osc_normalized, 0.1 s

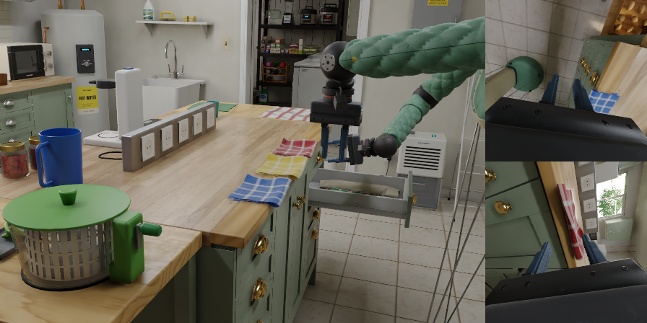R 630 -152 920, 98 3 -21, 21 0 98, 60. L 508 574 1111, 0 0 -100, 100 0 0, 28. Base. Camera 348 1647 1400, 32 -90 -28, -94 -34 2

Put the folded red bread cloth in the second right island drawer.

[0.026, 0.002, 0.004, 0.000, 0.000, 0.000, -0.09, 0.000, 0.000, 0.000, 0.000, 0.000, 0.000, 0.48, 0.000, 0.000, 0.000]
